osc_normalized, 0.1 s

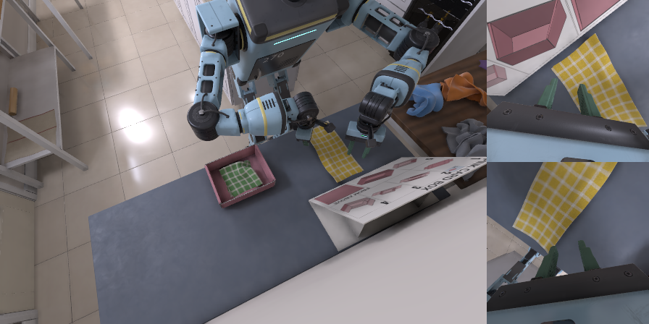R 449 -63 69, 2 25 -97, 74 -65 -15, 40. L 585 64 73, 24 -4 -97, -73 -67 -15, 40. Base. Camera 807 -440 819, -44 13 -89, 39 92 -6

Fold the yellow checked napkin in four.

[0.037, 0.009, 0.001, -0.006, -0.020, 0.095, 0.27, -0.034, 0.031, -0.005, -0.011, 0.020, -0.093, 0.27, 0.000, 0.000, 0.000]
